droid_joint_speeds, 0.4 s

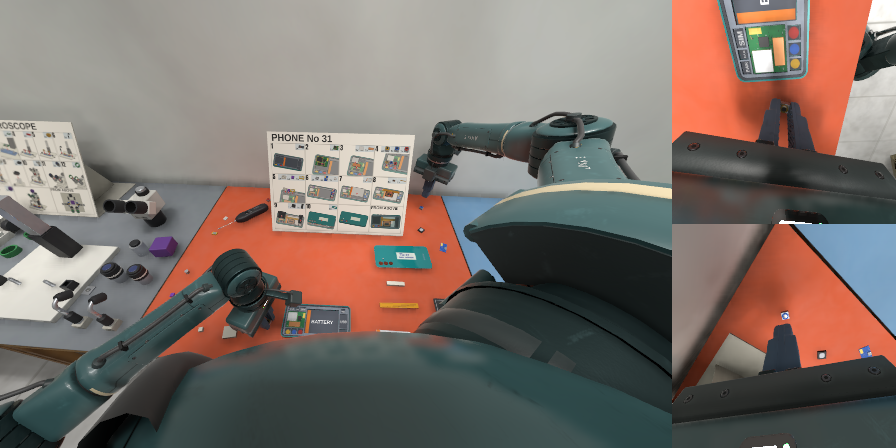R joints 80 73 -104 55 -79 69 57, 417 -634 70, -1 -1 -100, -97 -24 1, 0. L joints 50 12 -79 100 52 -97 118, 344 -23 25, -1 -1 -100, -59 81 0, 11. Torso joints 390. Base. Head -34 47. Camera 95 -45 557, 56 -39 -73, -56 -83 0

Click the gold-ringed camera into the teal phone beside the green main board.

[0.00, 0.00, 0.00, 0.00, 0.00, 0.00, 0.00, 1.00, 0.26, -0.05, 0.22, -0.28, 0.23, -0.10, -0.28, 0.92, 0.001, 0.000, 0.000, 0.000, 0.00, 0.00]
